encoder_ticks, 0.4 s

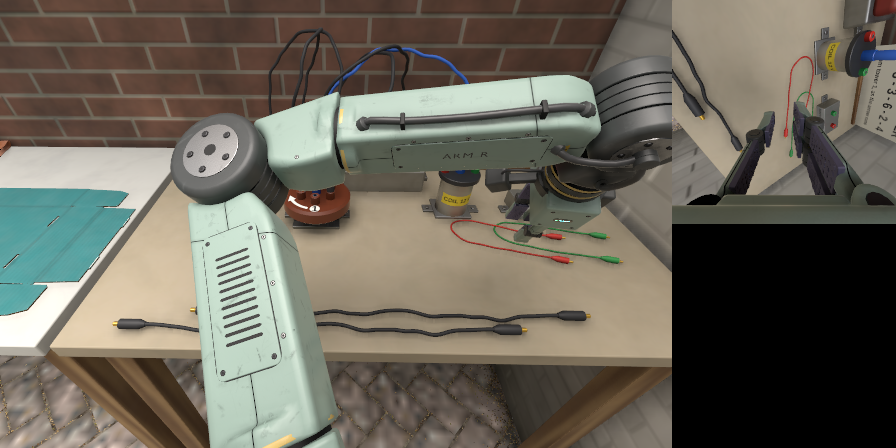R joints -28 110 66 119 -90 -94 7, 634 -257 990, 48 -14 -86, 85 -15 50, 24. Torso joints 569. Base. Camera 241 5 1308, 76 4 -64, 6 -100 0
1726,3301,2796,3407,1028,974,2123,24,569,0,0,2048

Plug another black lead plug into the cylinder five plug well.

1915,3265,2867,3243,858,955,1969,24,568,0,0,2048
